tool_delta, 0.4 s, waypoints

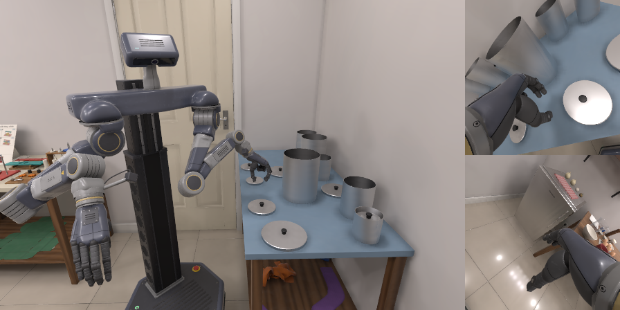R -320 434 486, 0 100 0, 40 0 -92, 96, tips 15 -12 123, 21 106 124, 4 106 125, -13 107 122, -28 104 102. L 120 502 1082, 0 100 0, -99 0 -13, 40, tips 15 -19 124, 23 -74 125, 6 -74 125, -10 -40 66, -22 -39 59. Base. Camera 1378, -1 33 94, 100 3 0

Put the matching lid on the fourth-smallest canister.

R500500500t500500500 L352493517500500490501t500500499r500500500l500500500 B500500500
